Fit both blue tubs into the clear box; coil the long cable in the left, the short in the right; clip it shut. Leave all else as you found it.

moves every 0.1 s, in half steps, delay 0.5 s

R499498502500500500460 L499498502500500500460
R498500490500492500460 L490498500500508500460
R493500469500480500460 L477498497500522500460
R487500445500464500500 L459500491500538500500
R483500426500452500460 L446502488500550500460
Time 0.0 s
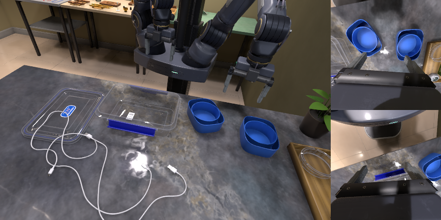C542 R501596449500600500591500459110e476495510 L577595382500600500591500459110e591504452

R481500412498444500460 L440502487500558500460
R481500410498442500460 L438500488498560500460
R480500408500438498460 L436500488498560500460
R480500408500438498471 L436502488500560500471
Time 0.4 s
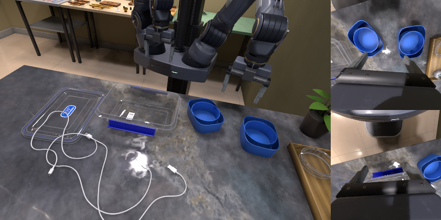C542 R500596443500600501596500472091e477496505 L572595381500600500584500446090e590505450

R478500405498438500500 L435502486500560500500
R480500408498442500500 L439500486500558500500
R481500412498442500500 L440500487500558500500
R482500416498444500500 L440502489498558500500
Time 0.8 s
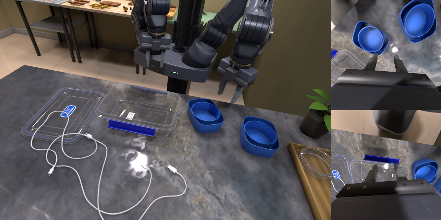C542 R496596423500600501599500515033e476502490 L559596378500600500553500415033e587507445

R483498428498452500500 L447500492498550500500
R488498449500466500500 L461498493500536500500
R494498473498480500500 L477498497500520500500
R498500490 L490500500500508500500
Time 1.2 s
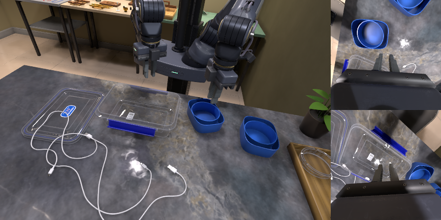C542 R492597403500600501583500556018e474512475 L546596374500600500511500401018e583511438

hold
R499498502
hold
hold
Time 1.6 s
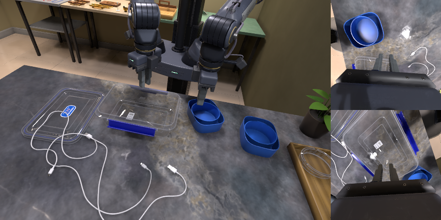C542 R489597390500600501564500577018e473521465 L537597372500600500482500402018e580513434

L501496504
R499496504 L499496506
L499496504
hold
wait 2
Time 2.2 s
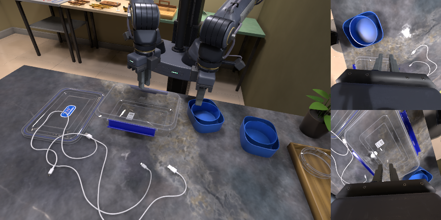C542 R489597390500600500564500577018e473521465 L537597372500600500481500402018e580513433

B500500505
B501501517
B502502532
B503504547
B503505560
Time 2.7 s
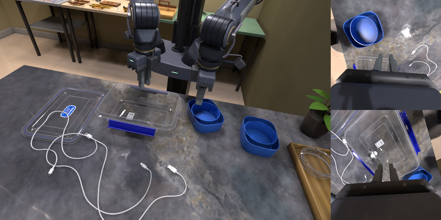C542 R489597390500600500564501577018e473521466 L537597372500600500482500402018e580513434

B503505566
B504504570
B504504569
B504505565
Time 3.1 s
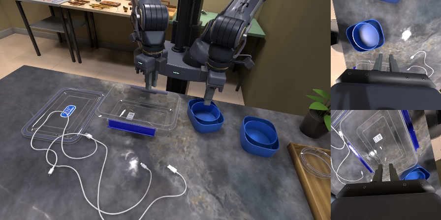C542 R501597386500600500557500582018e478521460 L550597373500600500490500400018e588513437

B503504556
B502503542
B501502526
B501501511
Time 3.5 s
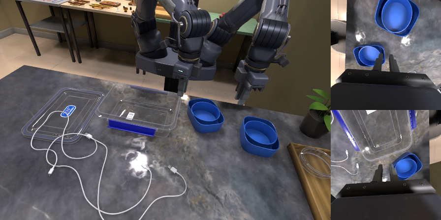C542 R530597381500600500539500592018e493521449 L581597378500600500510500401018e605513449

hold
hold
hold
hold
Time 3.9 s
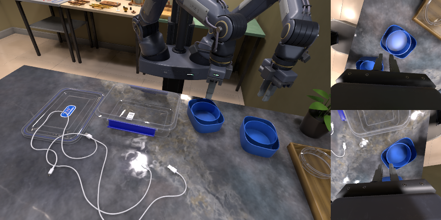C542 R549597381500600500527501596018e504521444 L600597385500600500523500403018e614513458

R496516501 L496514501
R494534499 L493532497498502500500
R494552501 L495552497
R499562502 L498562500
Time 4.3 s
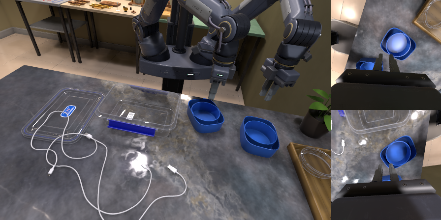C542 R550597381500600500527501596018e504521443 L601597385500600500524500403018e615513458

R499568502 L499568502
R498564500 L499566502
R498552500 L499552502
R499536502 L499536502
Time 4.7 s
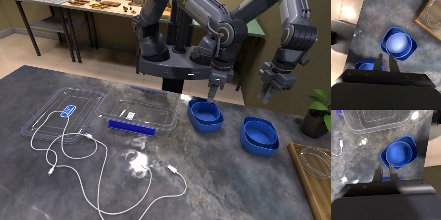C542 R549603381500600500527500596018e504523442 L600603384500600500523500403018e615515456

R499518502 L499518502
hold
hold
hold
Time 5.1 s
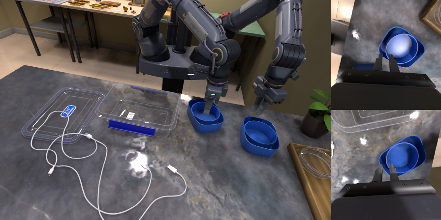C542 R549617381500600500527500596018e506527439 L600617384500600500523500403018e616519451

R500518500502502500500 L500518500500498500500
R502536500 L502538501502496500500
R502548500 L502550501
R500544502 L500546502
R499540502 L499542502
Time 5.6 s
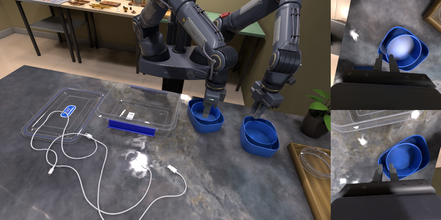C542 R549619381500600500527500596018e506528438 L600620384500600500523500403018e616520450

R499544506 L499538502
R500546510504500499500 L500524500
hold
hold
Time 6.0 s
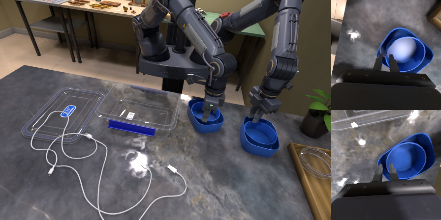C542 R550627380500600501528500596018e508532436 L601628384500600501525501403018e616524446

hold
R501516522
R501492520
R499480515
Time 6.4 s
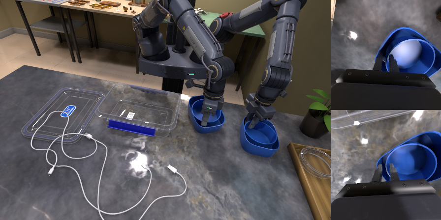C542 R550628378500600495528505596021e508532436 L600634384500600501524501403019e616527443

R500470508
R502476508
hold
R499496502
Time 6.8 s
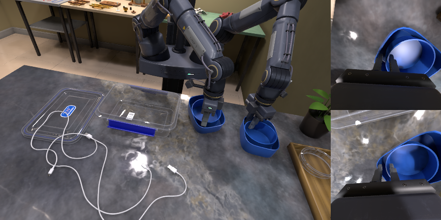C542 R550627379500600497528503596019e508532436 L600634384500600501524501403019e616527444

hold
hold
hold
R495502503500508500496
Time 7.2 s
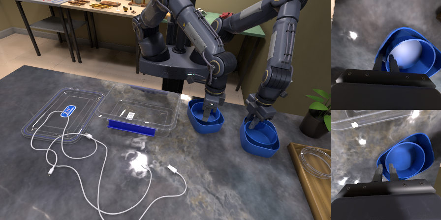C542 R550624381500600500528500596018e507530437 L601634384500600501524501403018e616527444

R491506504500516500500
R491504504500512500500
R494504501
R499510502
R499520502
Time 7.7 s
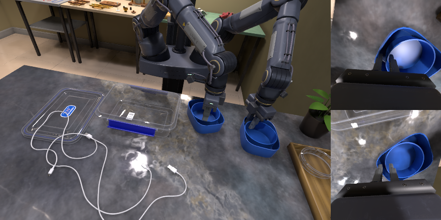C542 R550623381500600500528500596018e507530437 L601634384500600501524501403018e616527444

R499524502
R498526500
R500528502
R499528502
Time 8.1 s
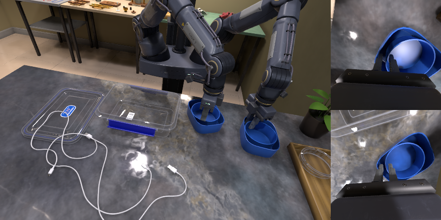C542 R549625381500600500535500594014e507530437 L601634384500600501524501403018e616527444

R499516502
hold
hold
hold
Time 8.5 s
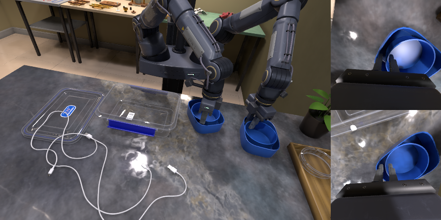C542 R549630381500600501535499594014e508533435 L601634384500600501524501403018e616527444

hold
R500498500500500500486 L499500502498500499482
hold
L499500502500500500500
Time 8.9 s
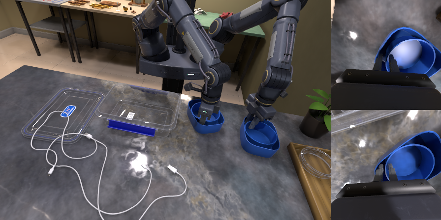C542 R549633381500600500535499594014e508534435 L601634384500600501524501403018e616527444

hold
hold
hold
hold
hold
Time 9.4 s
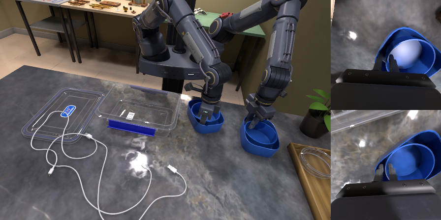C542 R549633381500600501535499594011e508534434 L601634384500600500524500403007e616526444

R499496502 L499496502
R499486502e502488500 L499486502e501490498
R499470502e502472500 L498470500e501474498
R499456502e500460500 L498456500e500462498
R497448503e498456500 L499446502e499456502
R499444502e498454500 L499442502e499454504
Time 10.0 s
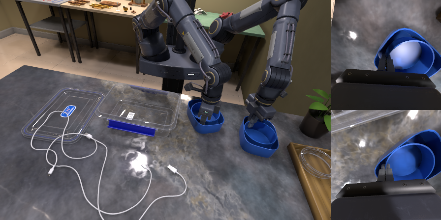C542 R549633381500600500535500594001e508534435 L601634384500600500525500403002e616526444

R499452502e500458500 L498450500e500458500
R498456500e501462498 L498456500e499460496
R498460500e499462496 L499460502e499462496
R499458502e500462498 L499456502e500460498
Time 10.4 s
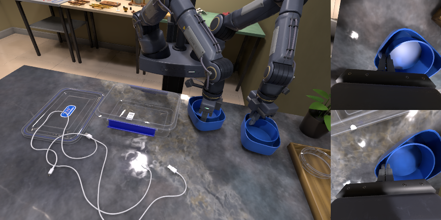C542 R549626381500600500535500594001e508526435 L601628384500600500524500403002e616519444

R499458502e500462498 L499456502e500462498
R499456502e500462498 L498456500e500462498
R498456500e500462498 L498458500e500462498
R499458502e500462498 L499458502e500462498
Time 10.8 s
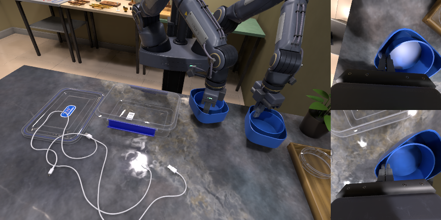C542 R549616381500600500535500594001e508516435 L601617384500600500524500403002e616509444

R499464502e501464498 L499462502e499464496
R499472502e503470495 L499472502e500468492
L499488502
hold
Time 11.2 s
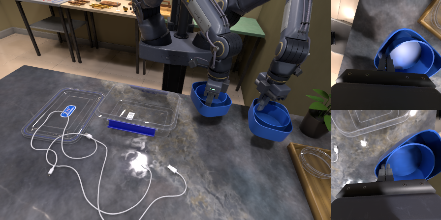C542 R549607381500600500535500594001e508507435 L601608384500600500524500403002e616500444

hold
L498494500
hold
hold
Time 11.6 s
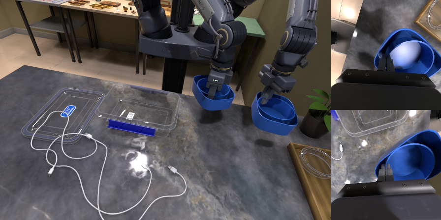C542 R549600381500600500535500594001e508501435 L601602384500600500524500403002e616494444

B505494492
B515483478
B525470463
B530463453
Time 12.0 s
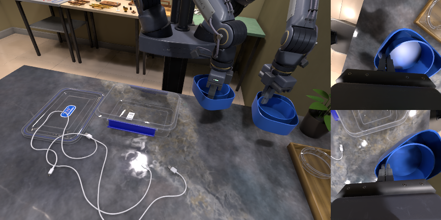C542 R549601381500600500535500594001e508501435 L601602384500600500524500403002e616494444

R494498501 B531461450
B528465455
B522473466
B512486482
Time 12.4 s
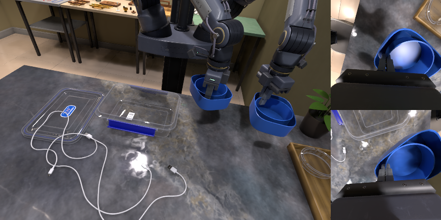C542 R539600377500600500539500592001e497501430 L591601378499600500520500402002e605494433

hold
hold
hold
hold
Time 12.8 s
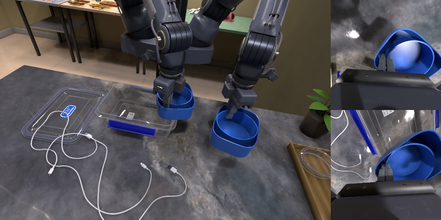C542 R502601364500600501551499586001e471501425 L554602358500600501506501400002e578494413

hold
hold
hold
R477498516500504500500 L491498523500496500500
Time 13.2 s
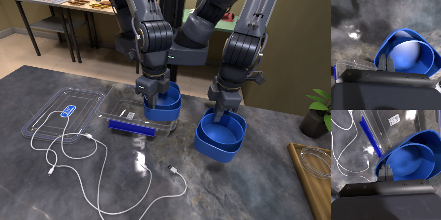C542 R499600364500600500553500585001e469501424 L550601357500600500505500400002e577494412

R452498530500508500500 L480498546500490500500
R424498545500512500500 L467496571498486500500
R408498554500516500500 L459496590498484500500
R397498561500518500500 L454498601500480500500
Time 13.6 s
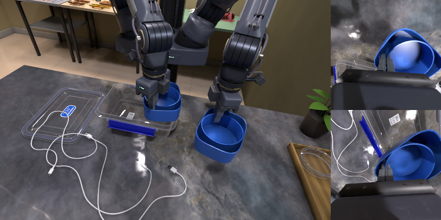C542 R498601363500600500553500585001e469501424 L549602356500600500505500400002e576494412

R394498564500518500500 L452498604502478500500
R401508558500518500500 L457498598500480500500
R413520551500516500500 L461498589500482500500
R446532533500510500500 L471498568500486500500
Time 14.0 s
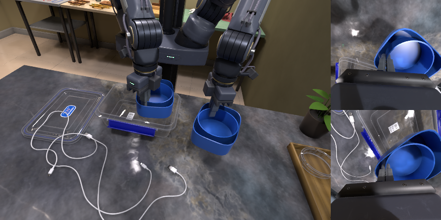C542 R486601370500600500558500581001e460493429 L545602367500600500513500401002e574487417

R473538517 L479500550500490500500
R495524505 L489500525
R501508504
hold
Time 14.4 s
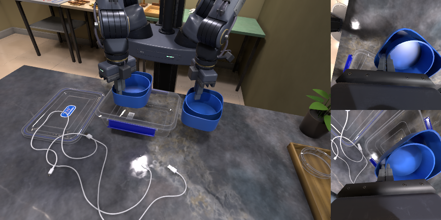C542 R465602383500600500569500572001e449486435 L535602388500600499527499404002e567480423

R500498502
hold
hold
hold
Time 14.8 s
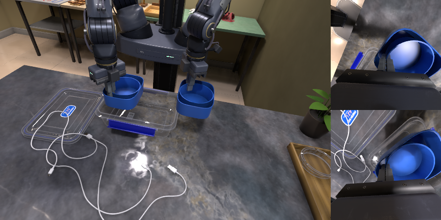C542 R460608386500600500571500570001e448488433 L532602397500600500533500406002e565478425

hold
R500516500500496500500
R502534500500494500500
R502550500
R500554500
R499556502
R499556502
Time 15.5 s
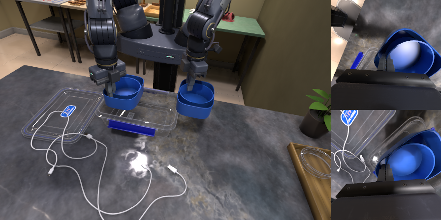C542 R460609386500600500571500571001e448489433 L532602397500600500533500406002e565478425

R500548502
R500536502
R500528502
R500524502
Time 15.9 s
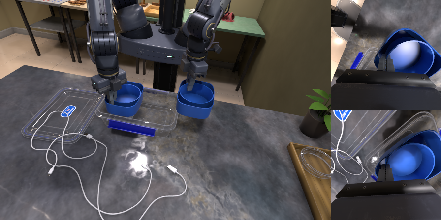C542 R460620385500600500569500572001e449496426 L532602397500600500533500406002e565478425

R499514502
R499504502
hold
hold
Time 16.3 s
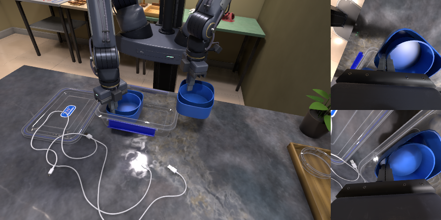C542 R460630385500600500569500572001e450503422 L532602397500600500533500406002e565478425

R500500502500500500515
hold
hold
hold
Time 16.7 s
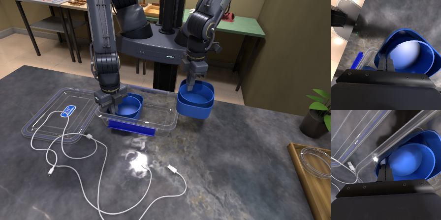C542 R460632385500600500569500572001e450504421 L532602397500600500533500406002e565478425

hold
hold
hold
hold
R500488502
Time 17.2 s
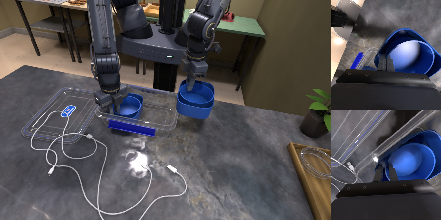C542 R460633385500600500569500572016e450504421 L532602397500600500533500406002e565478425

R500468502
R500444502500504500500
R499422502500512500500
R496412491498536500500 L489498505
R488414476498568499500 L471500509500498500500
R478436450496590499500 L449504512
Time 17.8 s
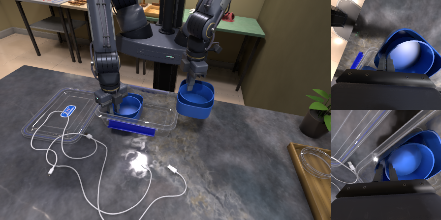C542 R460630386500600500569500572016e450502423 L532602397500600500533500406002e565478425

R465468420496596499500 L429508515
R459490403497596497500 L417510515
R453498398497598497500 L411510517
R453498396495598497500 L410508521
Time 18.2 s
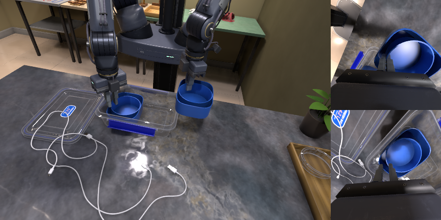C542 R459612383500600499587501550016e450491430 L529602398500600500534500406002e563478425

R455500396493600496500 L414510520498498500500
R460510407495598495500 L438516515
R467528421495598495500 L463524509
R479548445495590495500 L484522504
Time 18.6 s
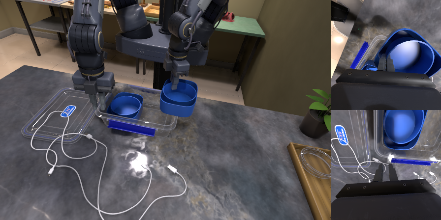C542 R450608363500600497598500480016e454498425 L512604400500600500534500406002e550480421

R489564470495578495500
R495564489495552497500
R498552499496526499500
R499534502 L500498502
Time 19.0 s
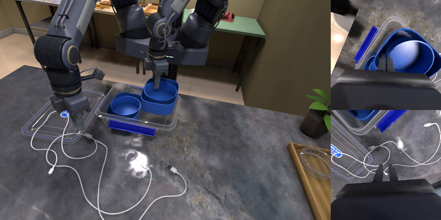C542 R442611343499600494559496420016e454516416 L498608403500600499535499406002e538484420

hold
hold
hold
R502498501
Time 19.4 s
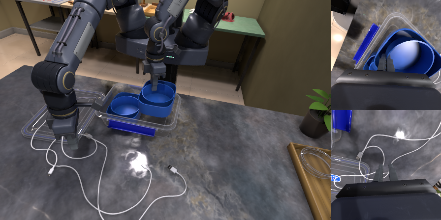C542 R440624339499600492522492403016e454529412 L498610404500600499535499406002e537484419

hold
hold
hold
R499514502 L502520501502502500500
R499530502502502500500 L505540503
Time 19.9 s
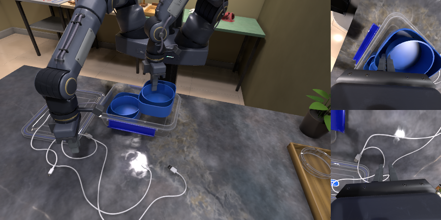C542 R440626339499600491522492403016e454530412 L498609404500600499535499406002e537484419

R499540502502504500500 L504550501500502500500
R501538504501504498500 L500550502
R499536504 L499550502
R501532504500502500500 L497546503
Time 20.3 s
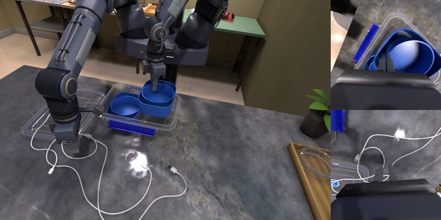C542 R440627339499600491522492403016e454531412 L498611404500600500534500406002e536486418

R501526504 L497542503
R500520502 L499538502
R500512502 L500534502
L500530502
